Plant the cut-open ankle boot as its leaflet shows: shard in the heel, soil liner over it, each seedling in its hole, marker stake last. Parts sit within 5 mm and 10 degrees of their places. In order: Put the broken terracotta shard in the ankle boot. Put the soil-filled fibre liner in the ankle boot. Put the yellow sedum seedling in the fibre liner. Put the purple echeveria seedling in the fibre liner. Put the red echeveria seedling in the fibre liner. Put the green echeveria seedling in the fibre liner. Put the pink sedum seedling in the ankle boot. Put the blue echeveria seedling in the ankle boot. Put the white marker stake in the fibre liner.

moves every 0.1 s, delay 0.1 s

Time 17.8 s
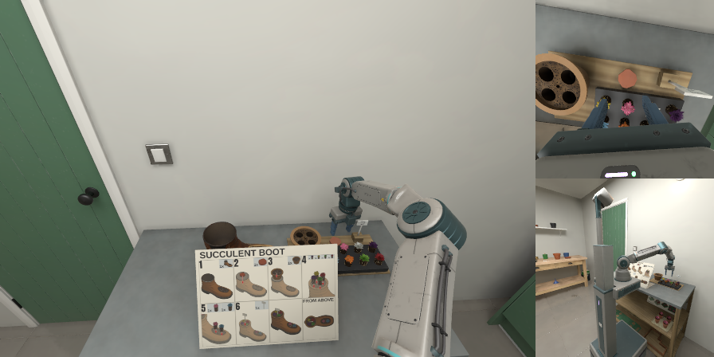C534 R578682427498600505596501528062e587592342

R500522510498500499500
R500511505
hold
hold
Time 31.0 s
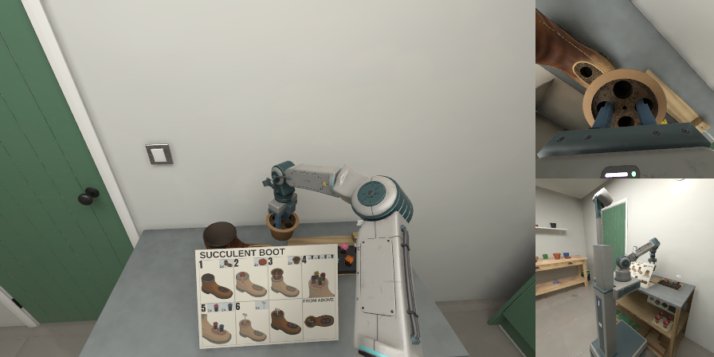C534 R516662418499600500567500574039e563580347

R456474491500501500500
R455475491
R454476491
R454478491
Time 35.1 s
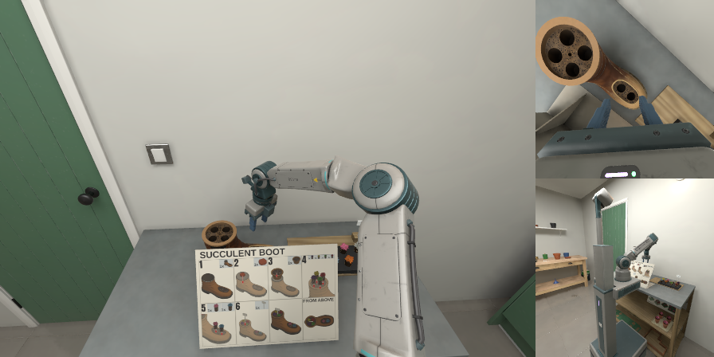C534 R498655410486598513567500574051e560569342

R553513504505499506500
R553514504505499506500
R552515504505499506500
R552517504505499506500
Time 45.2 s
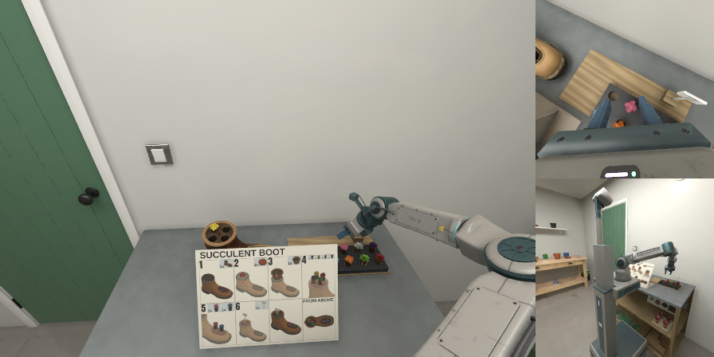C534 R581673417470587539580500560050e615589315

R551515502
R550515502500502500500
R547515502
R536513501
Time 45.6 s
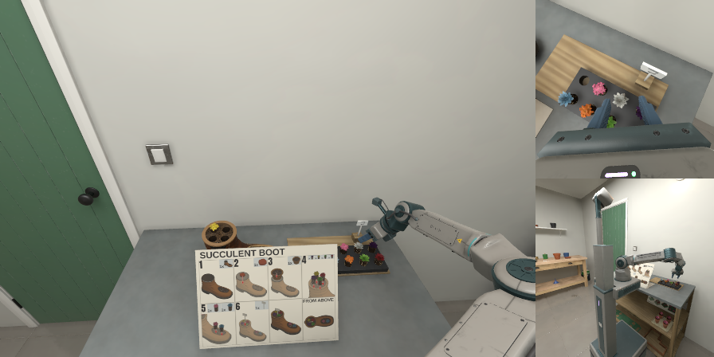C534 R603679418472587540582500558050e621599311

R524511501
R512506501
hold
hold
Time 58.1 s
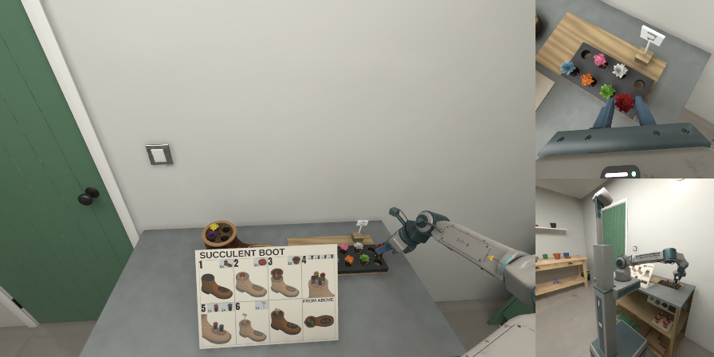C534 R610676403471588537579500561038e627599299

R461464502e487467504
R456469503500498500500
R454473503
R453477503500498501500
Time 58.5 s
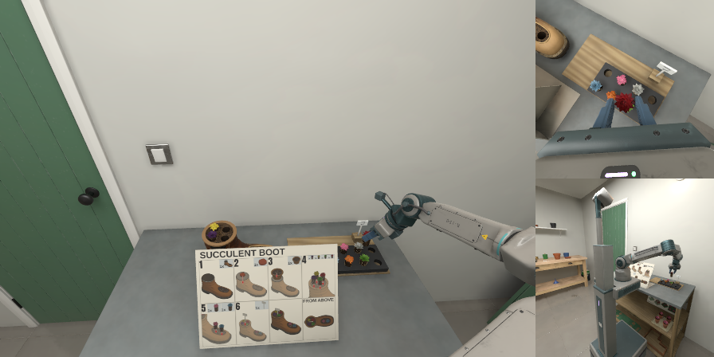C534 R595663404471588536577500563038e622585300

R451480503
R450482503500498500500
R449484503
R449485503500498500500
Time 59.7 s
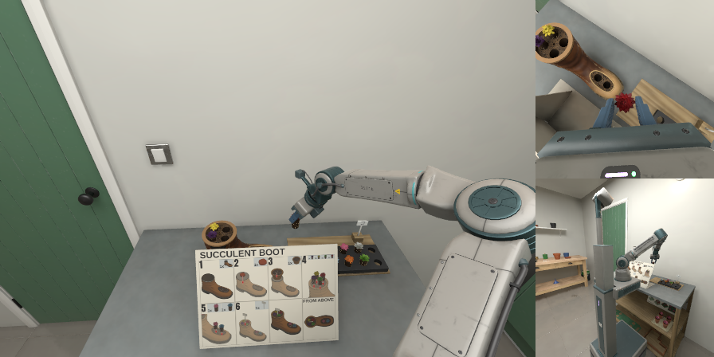C534 R526644408467588533572501570038e593563319

R447494503e467493518
R448495503501499500500
R448496504501498500500
R447497503
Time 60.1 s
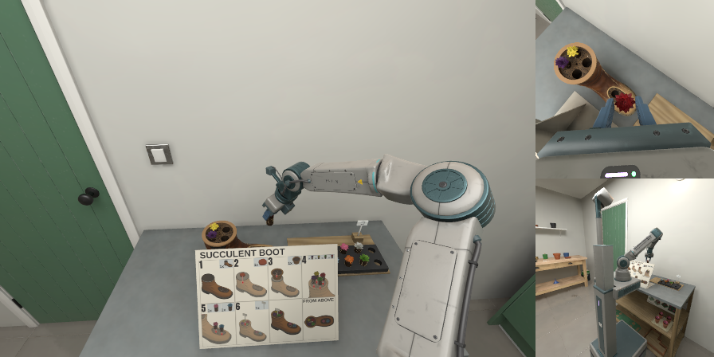C534 R503642409466588533570500571038e578560327

R447498503500499500500
R447498503500498500500
R449500503
R452502503
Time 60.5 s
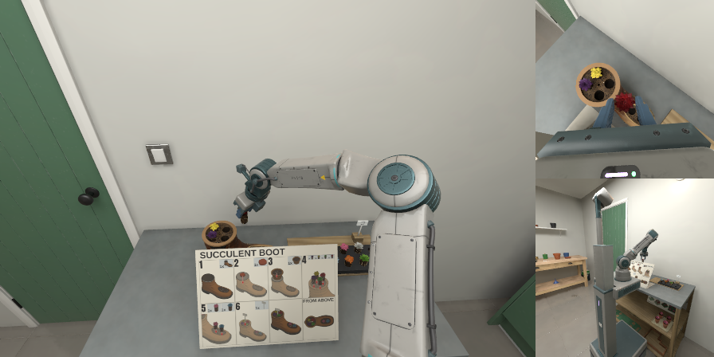C534 R480641411466588532568500573038e563561335

R462504502
R474504501
R488503500
hold
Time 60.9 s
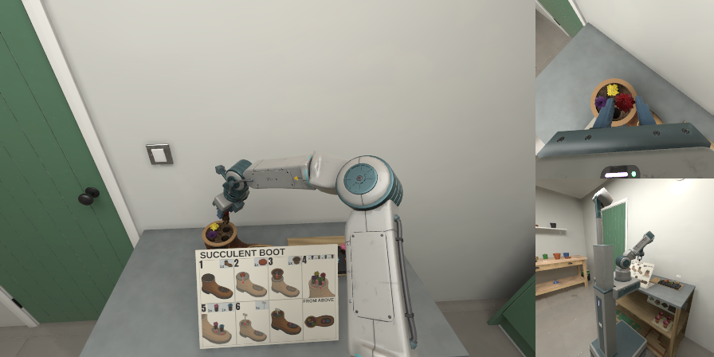C534 R465643412466588532568500573038e551564340

hold
hold
hold
R500509501
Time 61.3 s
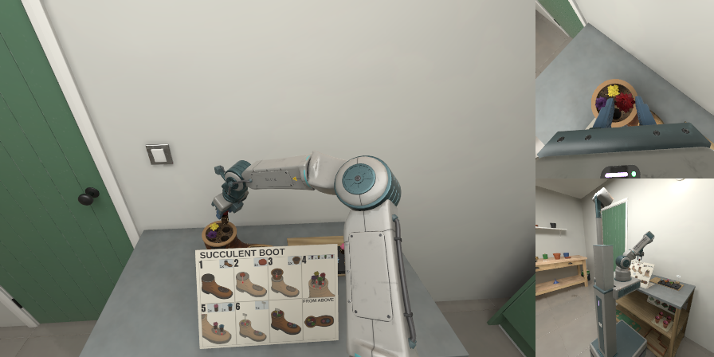C534 R465643412465588532568500573038e550564340

R501519502
R501523501
R501520500
R500518500
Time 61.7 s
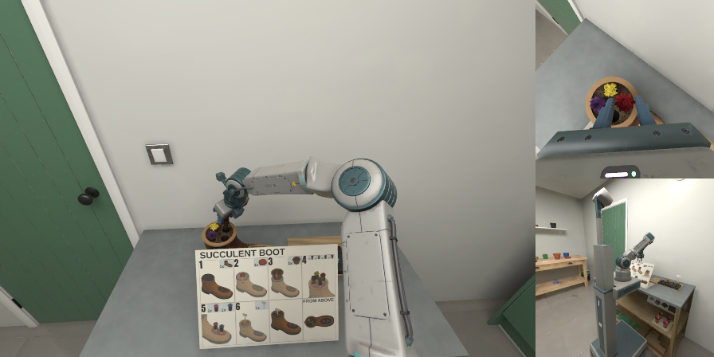C534 R465649412465588532568501573038e550567342

R500518500
R500516500
R500514499500500500510
R500509499500500500506
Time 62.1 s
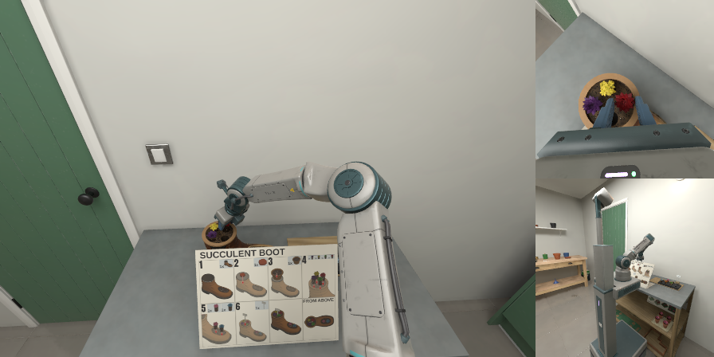C534 R465657412465588532568500573038e549569344

hold
hold
R501498500
R500490501
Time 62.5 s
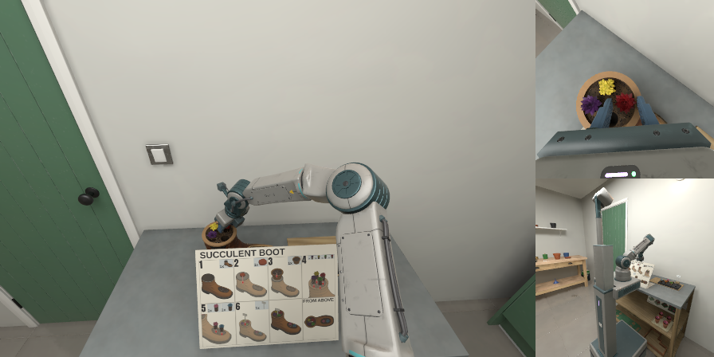C534 R465659412465588532568500573044e548570345

R502482500
R510478499
R520479498
R534482498500501500500
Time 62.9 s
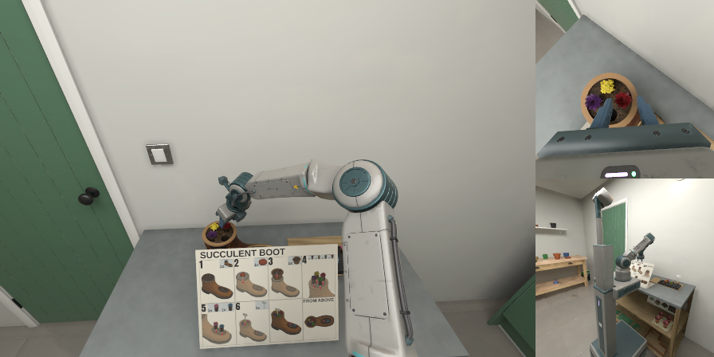C534 R468652412465588532568500573044e551568343

R546487496
R553491496500502500500
R554494496
R553496496500502500500
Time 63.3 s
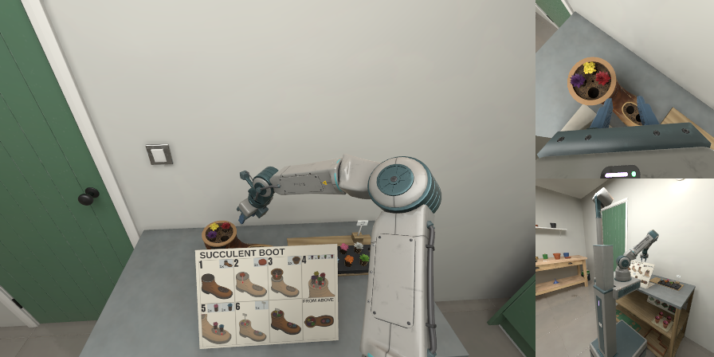C534 R488647410466588533570500571044e564562336

R553498496
R553499496499501500500
R553501496499502500503
R553502496500502500500
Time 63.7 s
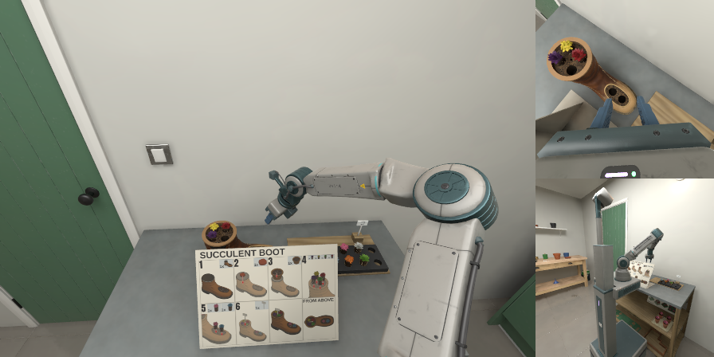C534 R511646409467588534572500570044e580561327

R553503495500502500500
R553504495
R553506496500502500500e528507480
R553507496500502500500e526509480
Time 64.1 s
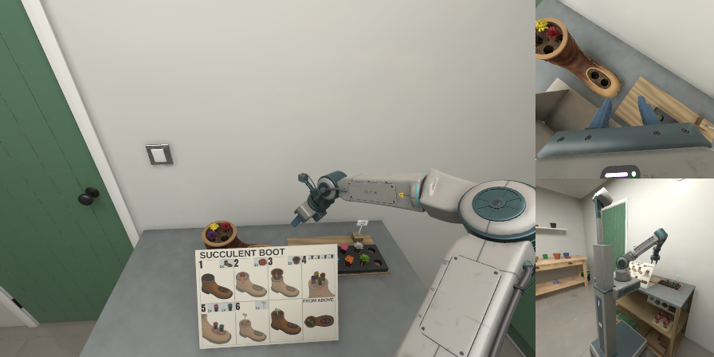C534 R534647407468588535573500568047e594563318

R553509496499502500503e526512481
R553510496499502500500
R552512496500502500500
R551515496
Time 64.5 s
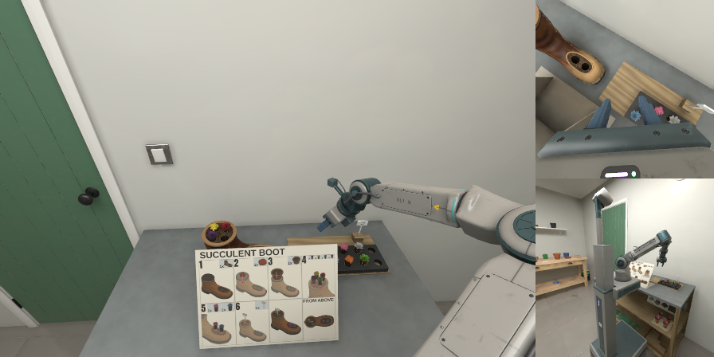C534 R557651405469588535576500566050e606568310

R550517496500502500500
R549520496
R547523496500502500500
R544528497500502500500
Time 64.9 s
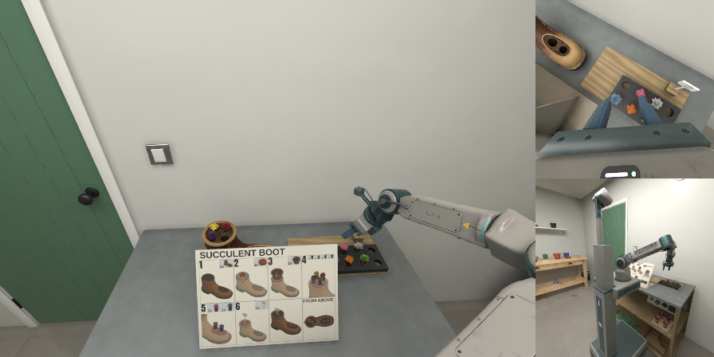C534 R579659403470588536577500564050e616577303

R541533497500502500500
R534538497
R525541498
R514535499500501499500
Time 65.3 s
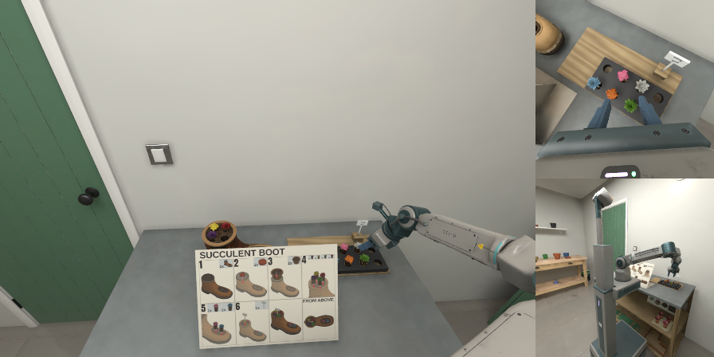C534 R595674402470588537578501562050e623589300

R506525500
R501513499
hold
hold
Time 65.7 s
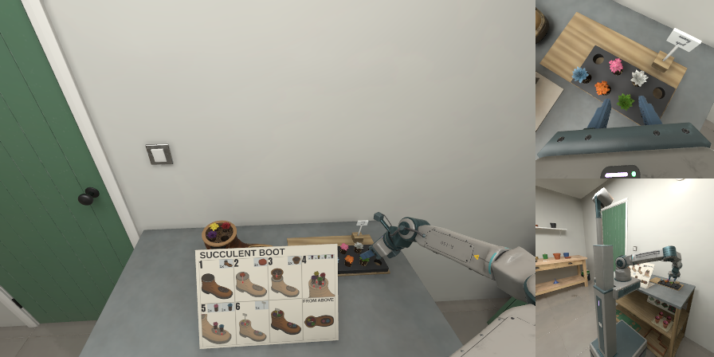C534 R598683402471588537579500561050e625595301

hold
hold
R500509501
R499518501
R499521501
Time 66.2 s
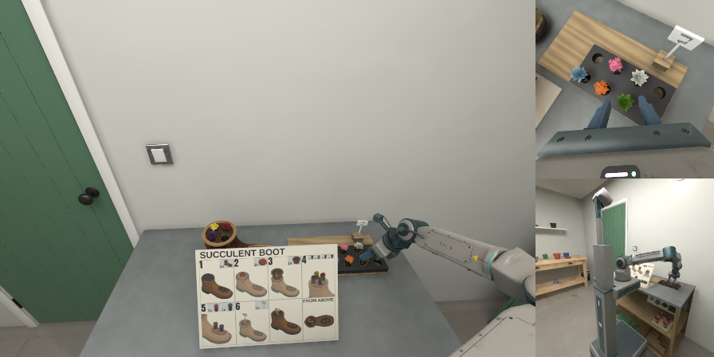C534 R598686402471588537579500561050e625596302

R500518500
R500511500
hold
hold
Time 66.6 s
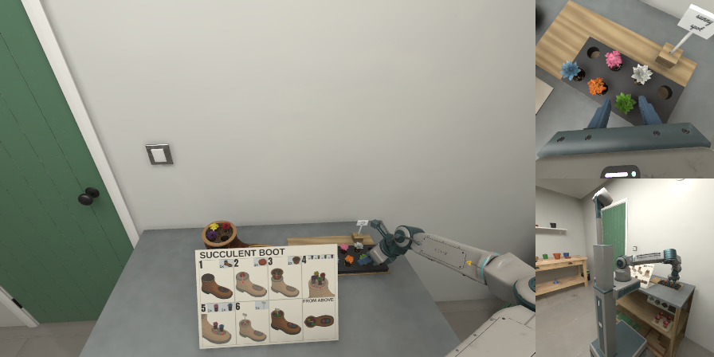C534 R598692402471588537579500561050e625601303

R500499499500500500483
hold
hold
hold
R500498500
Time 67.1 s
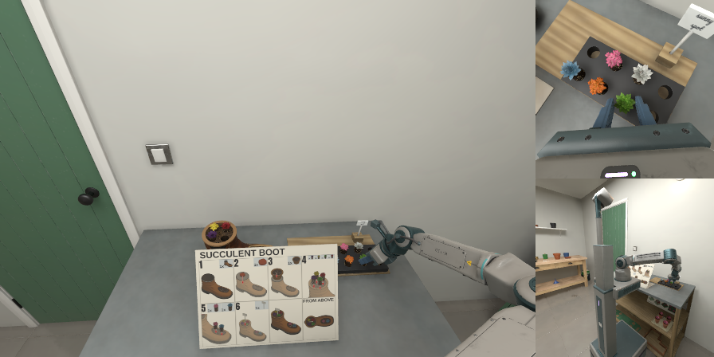C534 R598692402471588537579500561038e625600303

R501490500
R500479500
R497465500
R493455500500499500500
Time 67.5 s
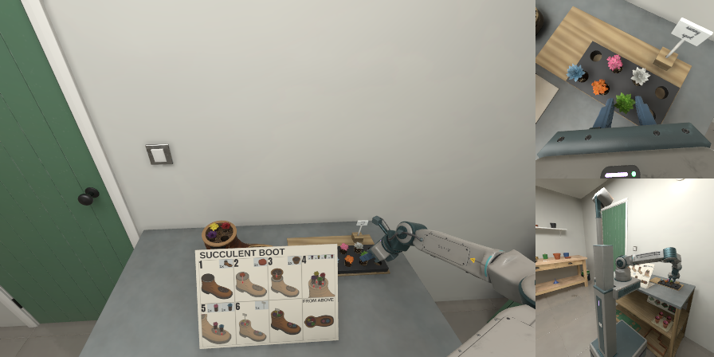C534 R598688402471588537579500561038e625598302

R486451500
R479452500500498500500
R471456500
R464461500500498501500e485470502
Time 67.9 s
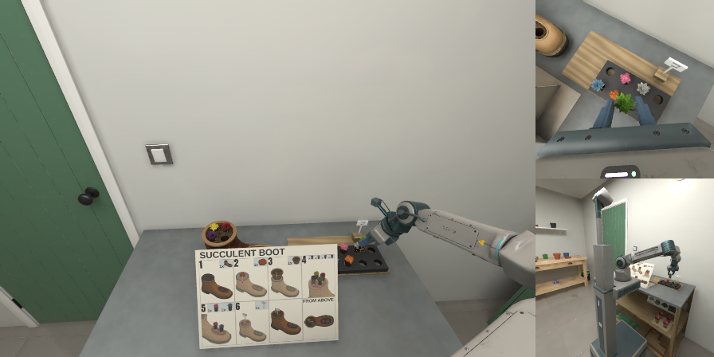C534 R591665402471588537578500563038e622586299

R458466500500498501500e483471505
R455470500500498500500
R453474500500498500500
R452478500
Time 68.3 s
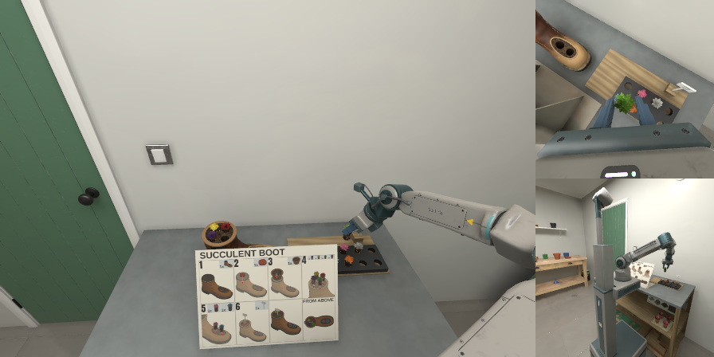C534 R572651402469588536576500565038e615573301

R449482500500498500500
R448484500500498500500
R448487499500498500500
R448489499500498500500
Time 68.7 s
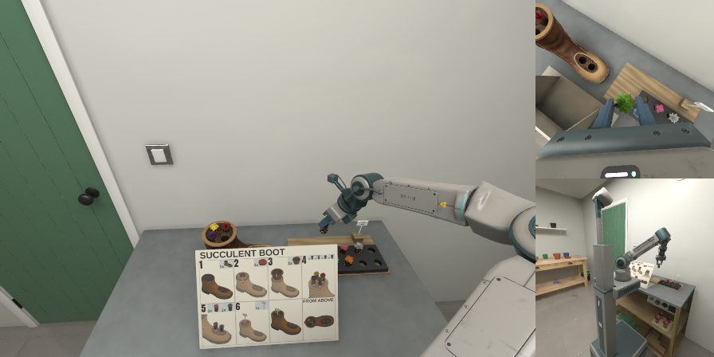C534 R550643402469588535574500567038e606564306

R447491500500498500500
R447492500
R447494499500498500500
R447495499
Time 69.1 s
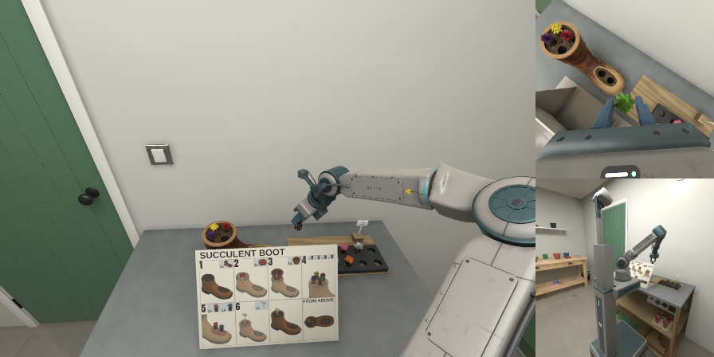C534 R527640401468588534573500569038e594558313

R446496500500498501500
R446497500
R447499500501498500500e463493517
R446500500
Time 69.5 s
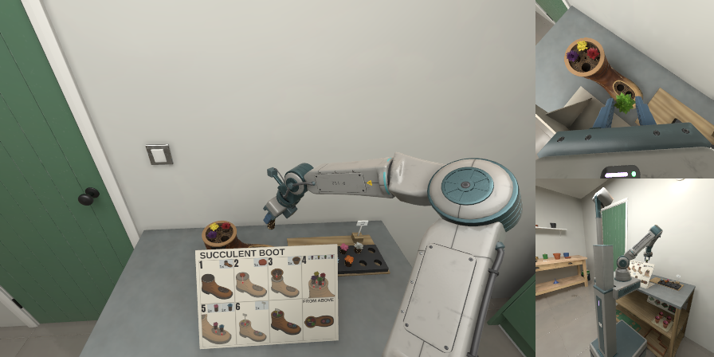C534 R504639401466588533571501571038e580555321

R446502499500498500500
R447503500
R449505500500499500500
R451505499501499500500
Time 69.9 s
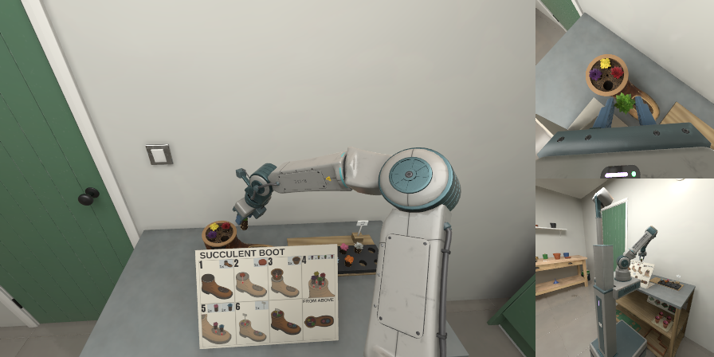C534 R480640401466588532569501572038e564554329

R462507499
R475507500
R488504500
hold
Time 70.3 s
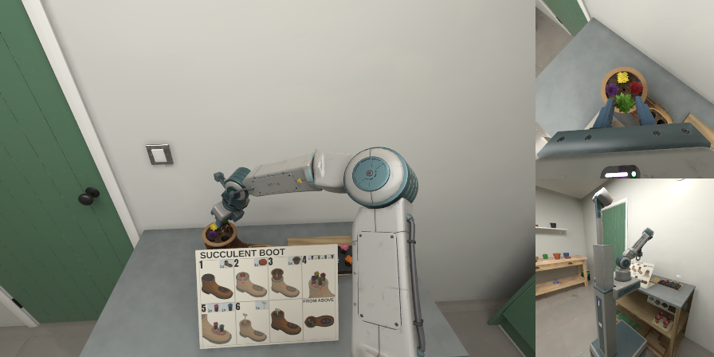C534 R466643401465588532568500573038e552557334

hold
R501500500
hold
hold
R500510500
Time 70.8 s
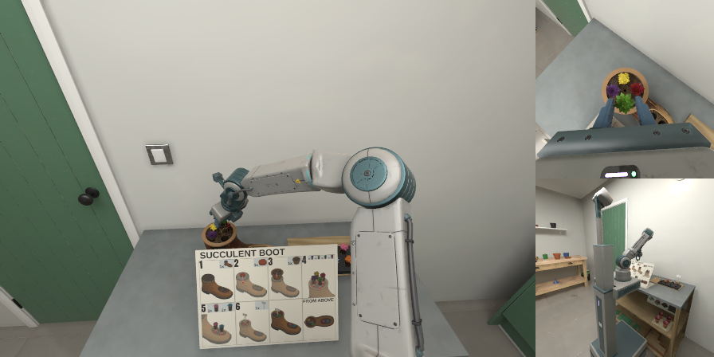C534 R465643401465588532568500573038e551557334

R500520501
R500523501
R500521500
R500519499
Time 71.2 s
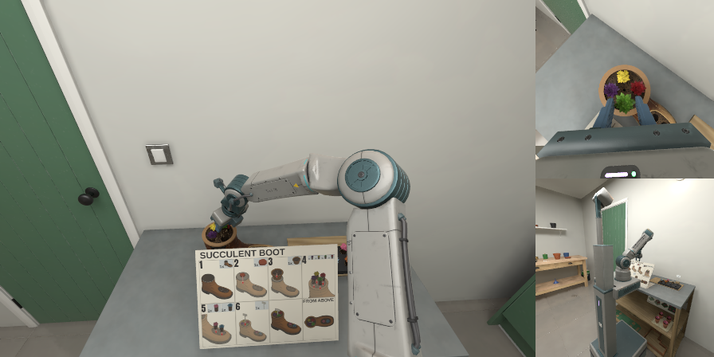C534 R466649401465588532568500573038e550559336

R500518499
R500516500
R501514500500500500510
R500509500500500500506
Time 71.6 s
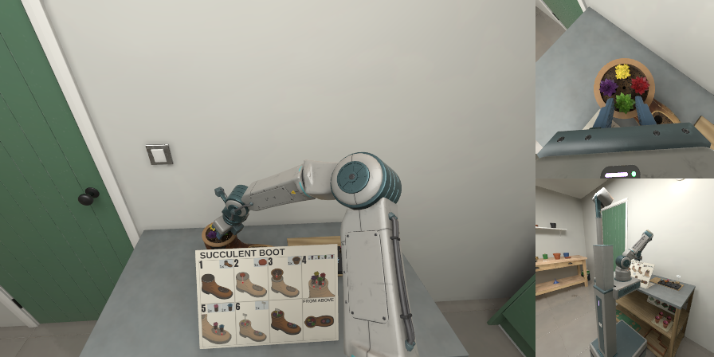C534 R465657401465588532568500573038e548561339

hold
hold
R500498500
R500490500
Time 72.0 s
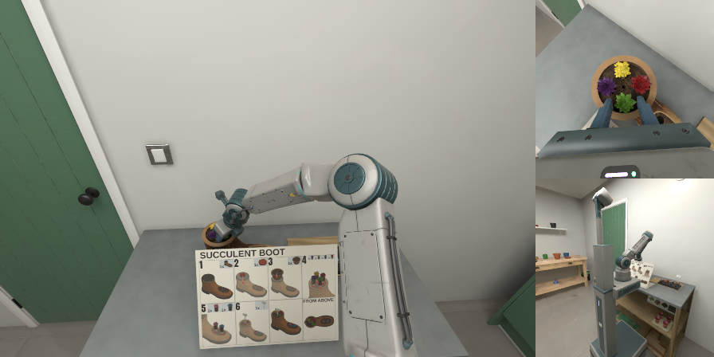C534 R465660401465588532568500573044e547562339

R502482500
R510480501
R519483502
R533491504
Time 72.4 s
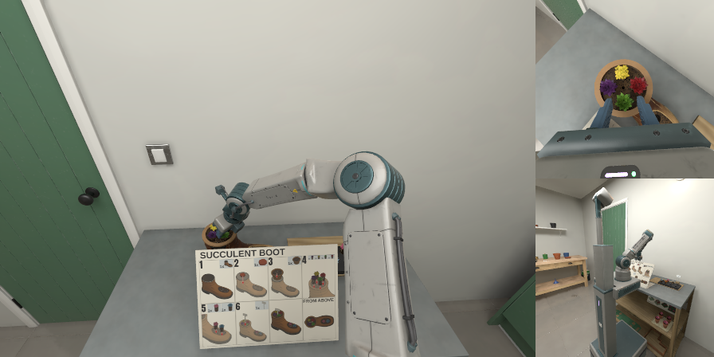C534 R467654401465588532568500573044e550560337

R545498506500499500500
R551503507
R552506506
R552508506500499501500
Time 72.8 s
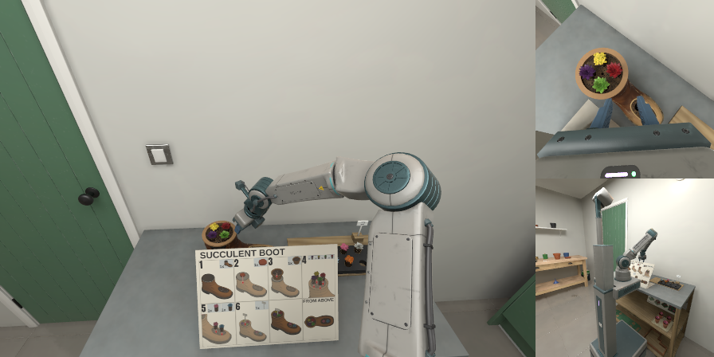C534 R482651403465588532568500573044e564560334

R552509506500499501503
R553510507
R551511507500499500500
R551512506
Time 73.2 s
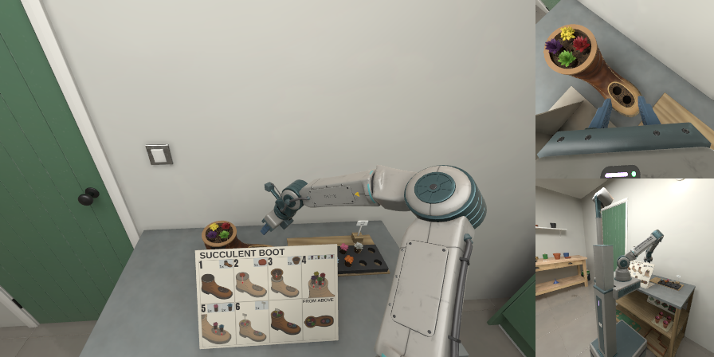C534 R507656406464588532567500574047e581564330

R551513506
R551513506500499500500
R551514506500499500503
R551514507
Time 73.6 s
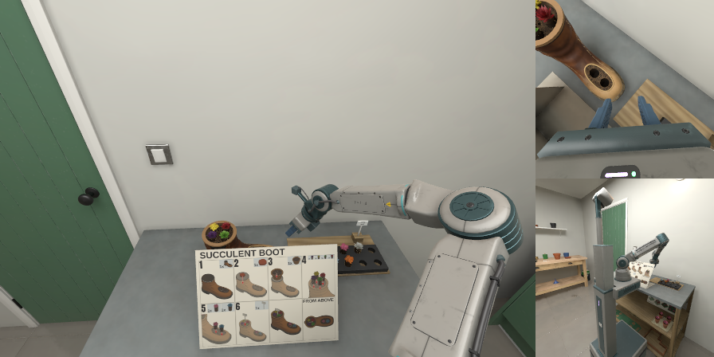C534 R527660409464588532567500575047e596573325

R550515506500499500500
R550516506
R550517506
R549518507500499500500
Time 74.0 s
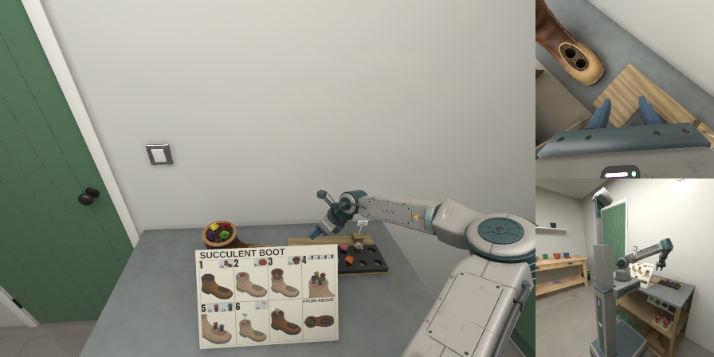C534 R552667412463588532565500576050e609584320

R548520507
R547522506
R542523505500500500500
R530521504
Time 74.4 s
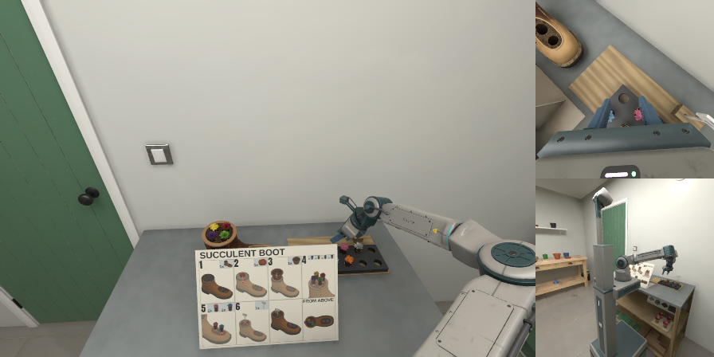C534 R570675415463587531565500576050e616596317

R518518502
R508510501
R503503500
R500500500
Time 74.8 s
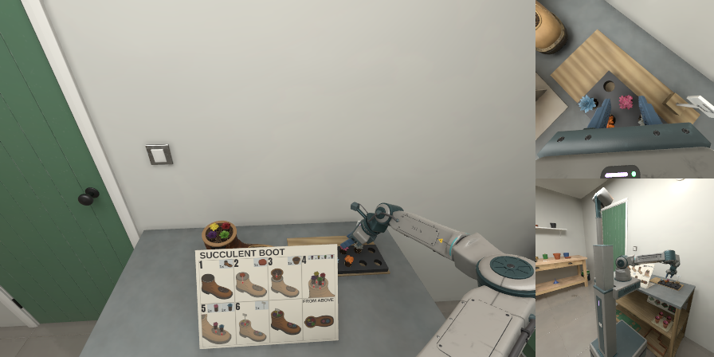C534 R582683416463587531564500577050e619604316

hold
hold
R499509500
R499517500
R499521501
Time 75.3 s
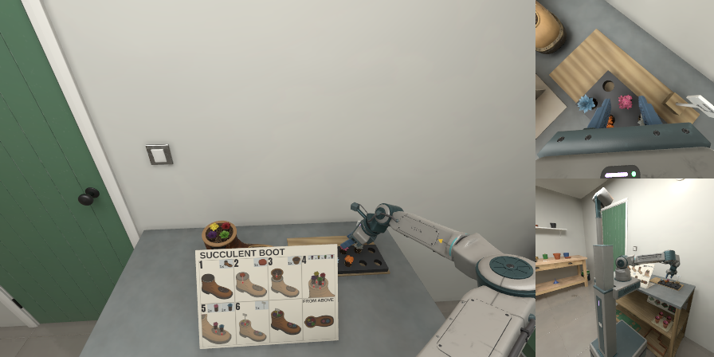C534 R582685416463587531565500576050e619605317

R500518500
R500511500
hold
R500500500
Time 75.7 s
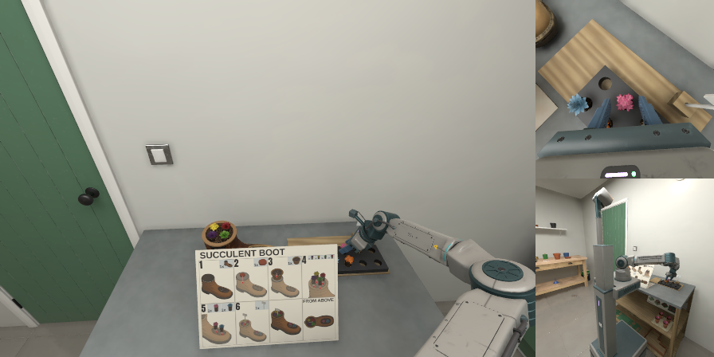C534 R582692416463587531565500576050e618609318

R500499500500500500483
hold
R500500500
hold
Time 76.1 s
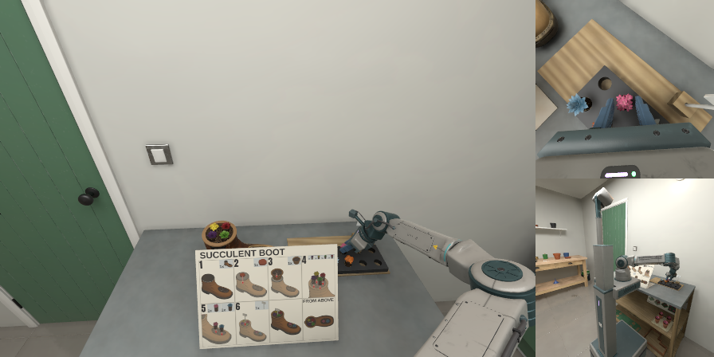C534 R582692416463587531565500576037e618609318

R500498500
R500489500
R498479500e499486498
R488473499500498500500e497480498
R477471498500496500500e494479502
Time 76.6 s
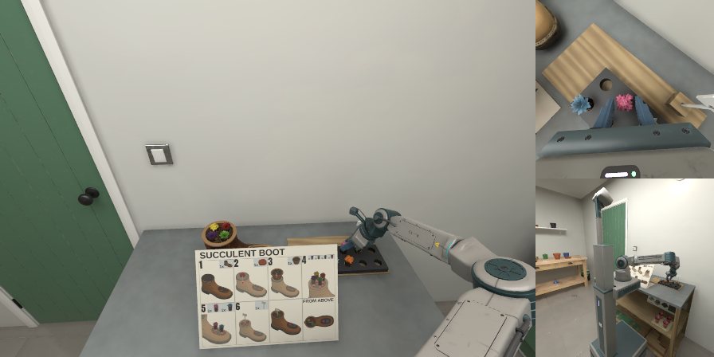C534 R582689416463587531565500576037e618606317

R463473498500494500500e490479507
R452477498500492501500
R446481498500490500500
R445484497500490500500
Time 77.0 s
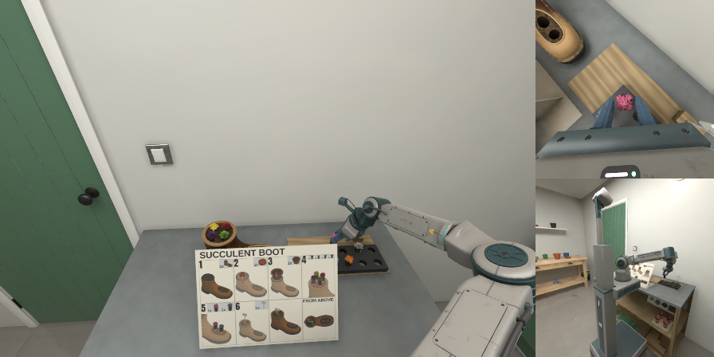C534 R570677416461587529559500581037e614597320

R445485497500490500500
R445486497500491501500
R444488497500491500500
R444489497500490500500
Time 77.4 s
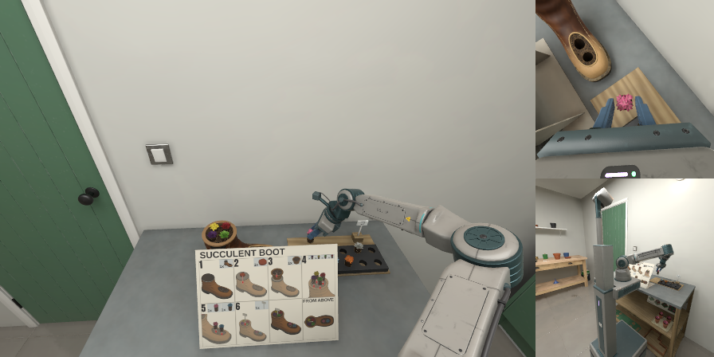C534 R546670414457587523547500588037e607593327

R444490497500490500500
R444491497500491501500
R445493497500491500500
R447496497500492500500
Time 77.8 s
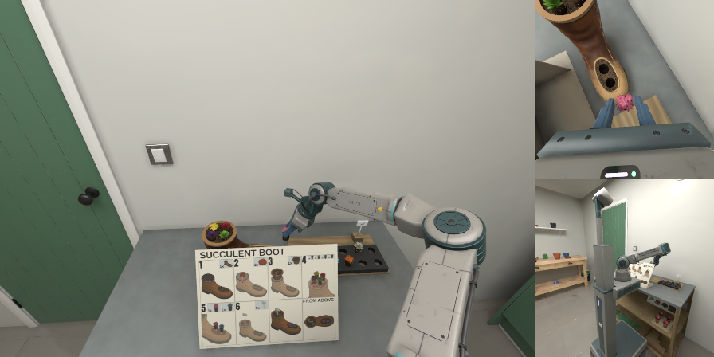C534 R518665413454587516532500595037e596591336

R458500498500495500500
R472502499
R487502500
R496501500
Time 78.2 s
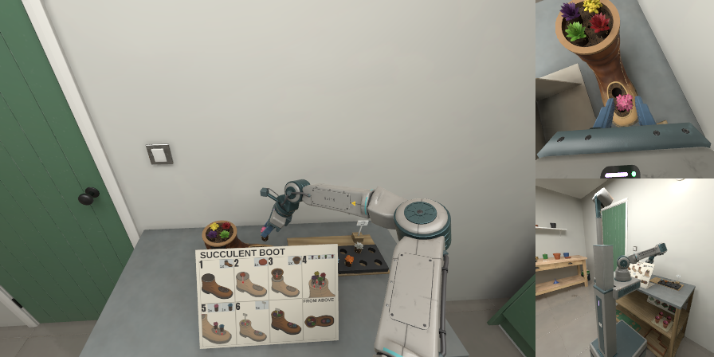C534 R501665412453588511524500597037e586591343

hold
hold
R493503495
R485507491
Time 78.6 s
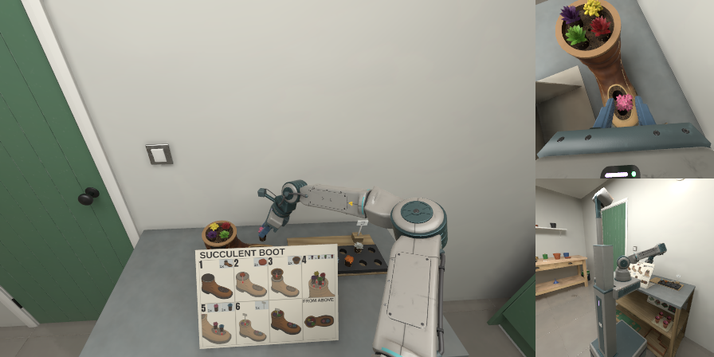C534 R499665412453587512524500597037e585591343

R483517490
R486525492
R493524495
R498519498
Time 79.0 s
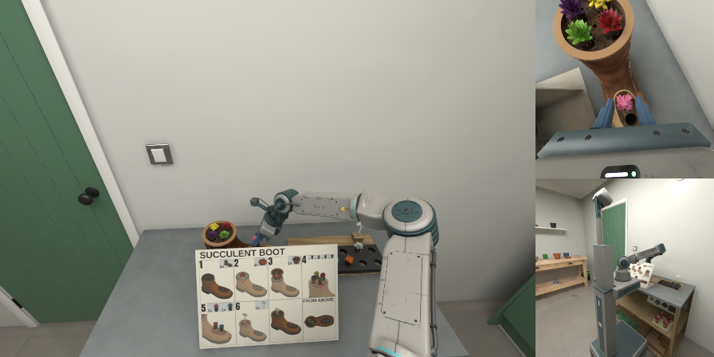C534 R492673408453587511524500597037e582592345

R500517499
R500516500
R500515500
R500514500500500500510
